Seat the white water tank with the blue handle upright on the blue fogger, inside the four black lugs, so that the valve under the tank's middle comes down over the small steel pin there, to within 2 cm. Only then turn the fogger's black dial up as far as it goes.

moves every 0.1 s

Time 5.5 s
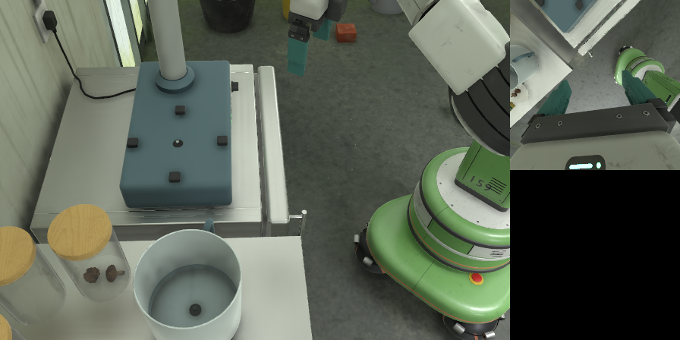C552 R520633415499600503547498588094e564589340

hold
R496502496500498501500
R490505489499495503495
R481510479498491506500
R473514472498487509485
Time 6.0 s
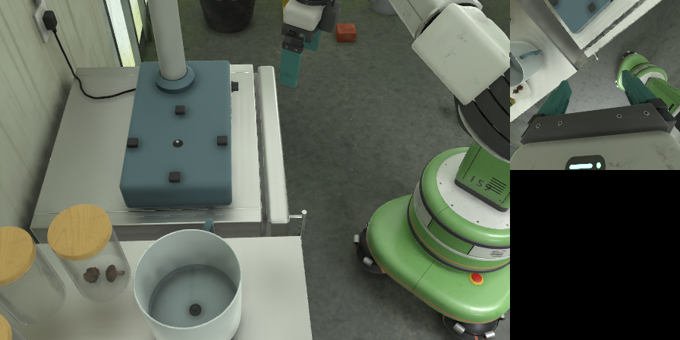C552 R514636409493600501538502592094e566590339

R466518465497484510500
R463520460497483511475
R461521458497483512500
R460522457497483513482e506517489
R460522457496482513500e502519492
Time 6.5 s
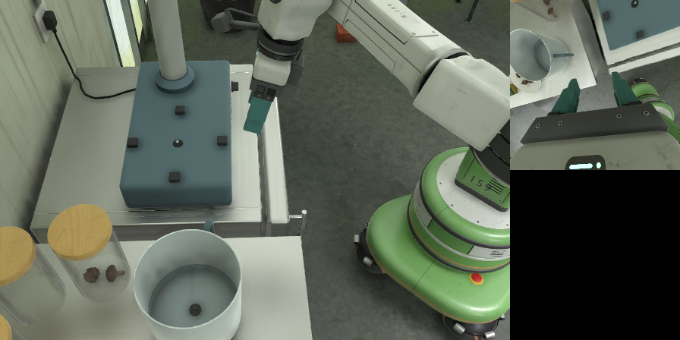C552 R495647388475596491507511599059e571596333

R461523457496481513496
R461523458496481513500
R462524458496481513500
R464525461497481513500
R467524464497481514500
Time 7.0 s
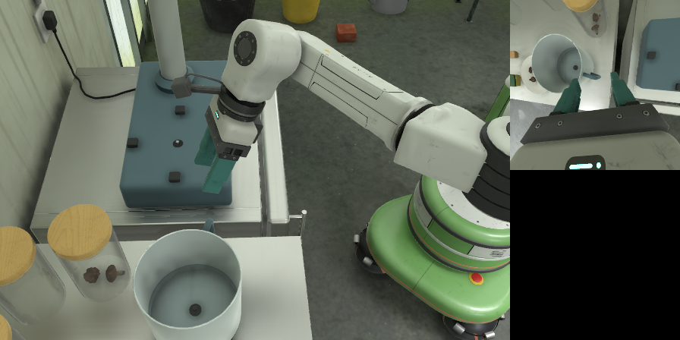C552 R476660366460588474470515594056e569606331

R472522470496482513500
R477520477496483512500
R484516484497486510500
R490511489498490508500
R495506495499494505500
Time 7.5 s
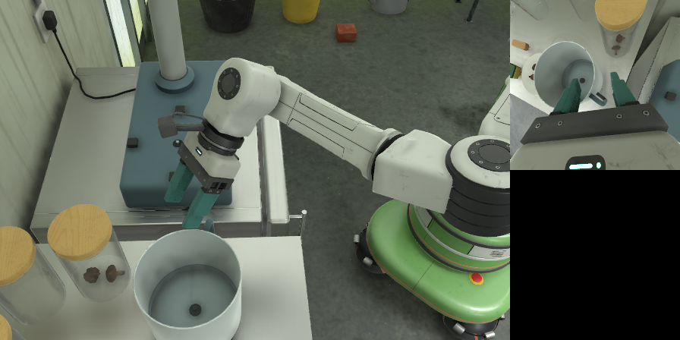C552 R467668356454579459446512583056e565616332

R498503498
hold
hold
R499500500500500500494
R495508496
R490517492500500500484
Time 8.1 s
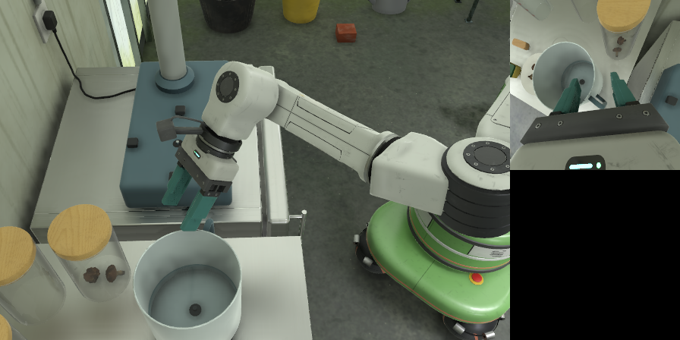C552 R465670355454578458445512582056e564618333

R486525488
R483528486500500500476
R483530485
R484527486500500500485
R488521489
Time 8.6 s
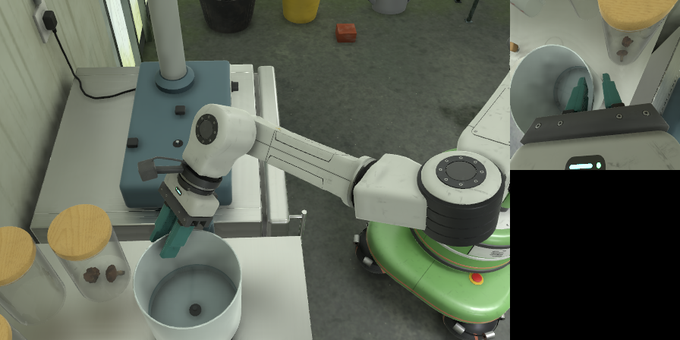C552 R457684348455579458444512582028e560627335

R492514493
R496507496
hold
hold
R501499500500500500472
hold
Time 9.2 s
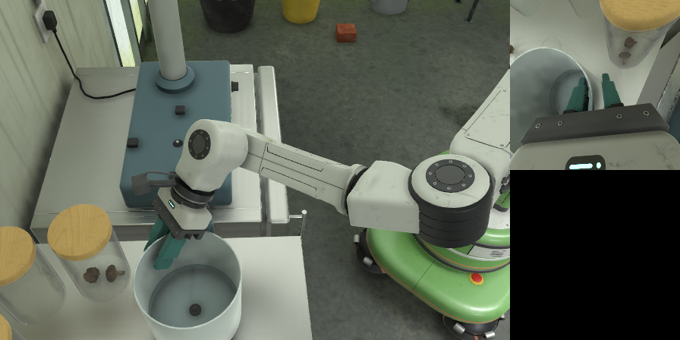C552 R455688346455578458444512582028e559629336

R500499500
hold
hold
hold
hold
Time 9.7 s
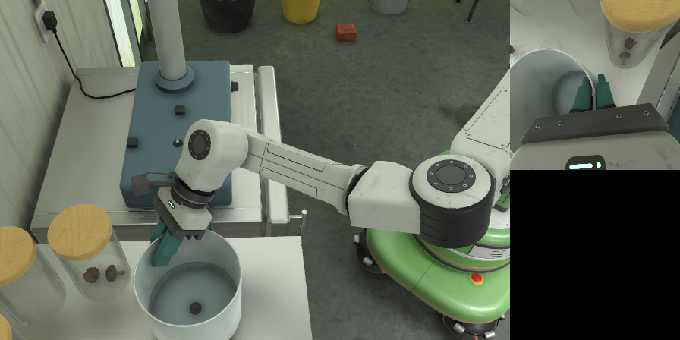C552 R455688346454579458444511582014e559629336

hold
hold
hold
R500492501
R500483501
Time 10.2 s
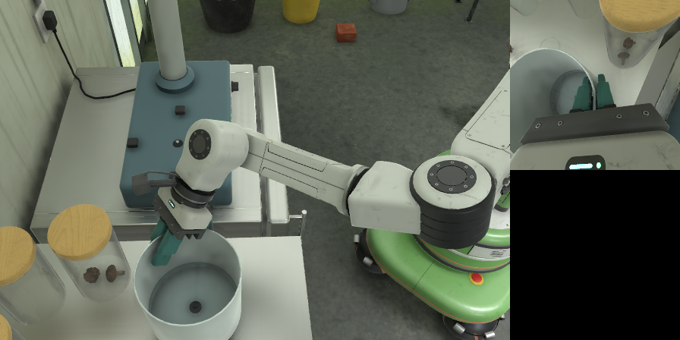C552 R455687346454579459444510583014e560629336

R500470501
R501463503497500499500
R500464506
R499471509e496479504
R499479508
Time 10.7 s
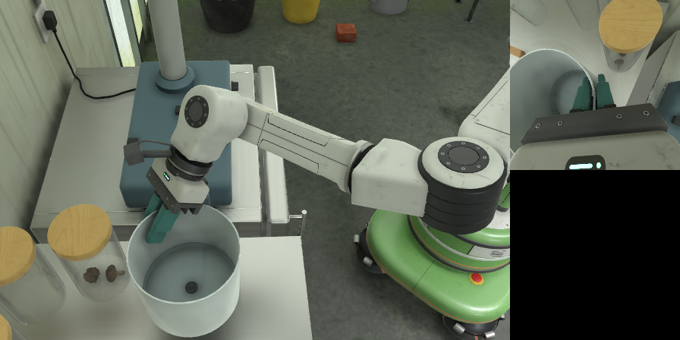C552 R454672349454578459444510582014e559621336

R499485506
R501492503
hold
R501496500497500498500
hold
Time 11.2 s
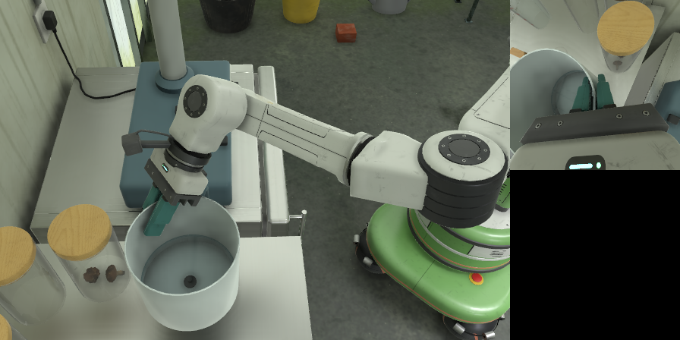C552 R454670350454578458444512582014e558619337

hold
R501496510498502498500
R501494522498503498500
R500491537498505498500
R500490546498507498500
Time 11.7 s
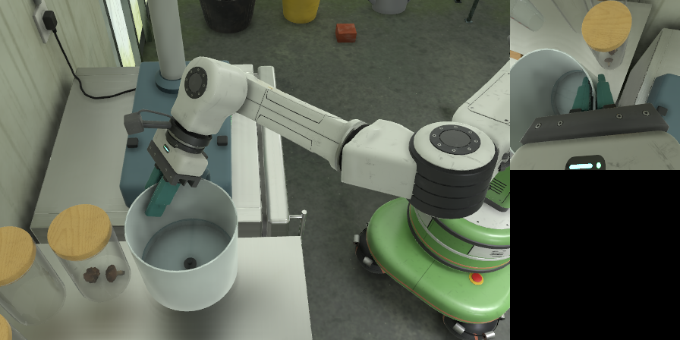C552 R454668361453579460449513585014e556617339

R500491555498510498500
R500492558498512498500
R500494560499514499500
R500495560499516499500
R500497561498518499500
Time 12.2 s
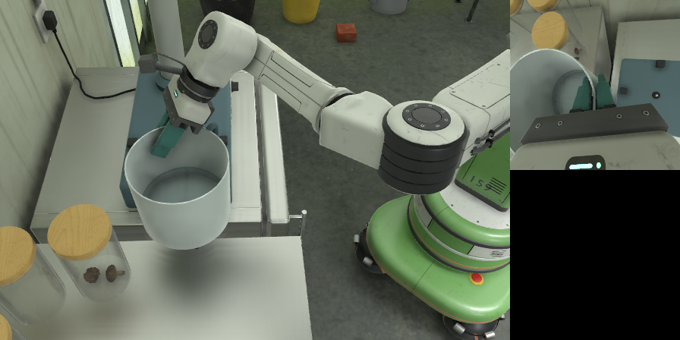C552 R453666391445579473471513595014e548616347

R499497560498518499500e486498518
R500497561498518499500e486497519
R500497560498518499500e485496522
R500498561498518499500e484496525
R500500560498517499500e485498525
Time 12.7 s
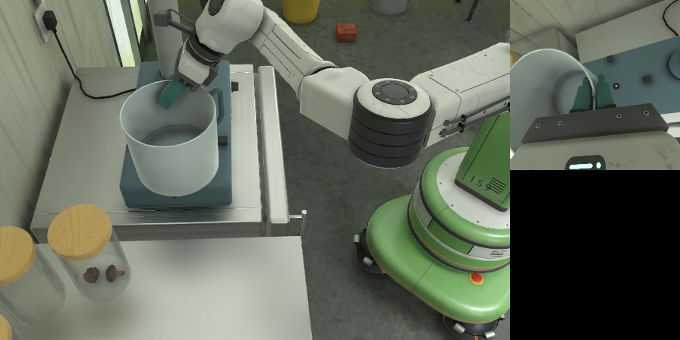C552 R452666423439579493504512599014e541616358

R501503557498516499500e485502526
R501506553498513499500e486503526
R501508544498510500500e487504526
R501508535497507500500e490505521
R501506523497504500500e493503516
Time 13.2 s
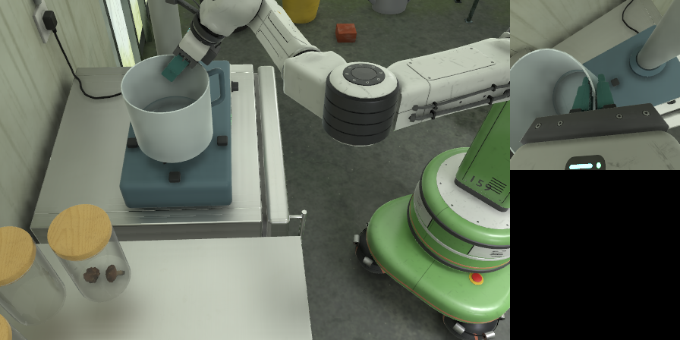C552 R452671447439579505524513596014e534620370

R501503515e495500512
R501500506498501500500e498498505
Re500497501
hold
hold
